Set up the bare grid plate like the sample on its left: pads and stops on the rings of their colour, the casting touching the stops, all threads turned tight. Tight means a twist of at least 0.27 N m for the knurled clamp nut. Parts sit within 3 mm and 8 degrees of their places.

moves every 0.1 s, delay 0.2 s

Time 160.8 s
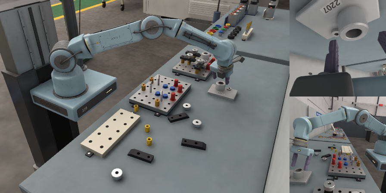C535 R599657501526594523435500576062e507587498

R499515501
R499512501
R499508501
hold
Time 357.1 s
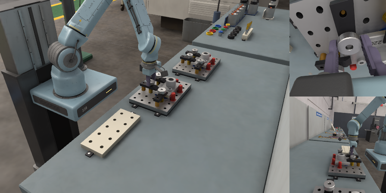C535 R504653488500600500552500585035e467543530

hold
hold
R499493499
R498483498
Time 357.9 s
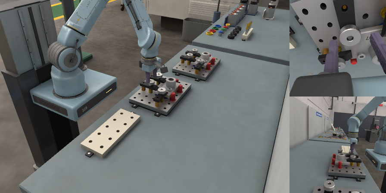C535 R503646488499600500553501585050e462539530

R500481500
R500493500
hold
hold
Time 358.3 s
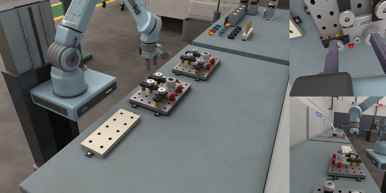C535 R503631487500600500553500585050e452533528

hold
hold
hold
hold
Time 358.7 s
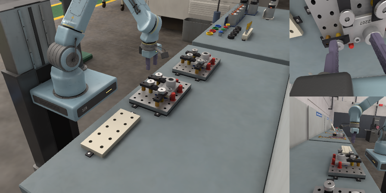C535 R503631487499600500553500585050e452533528

hold
hold
hold
hold
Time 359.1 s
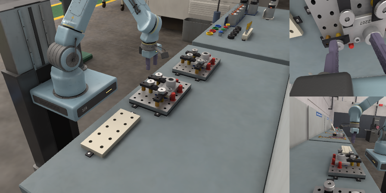C535 R503631487499600500553501585050e452533528

done
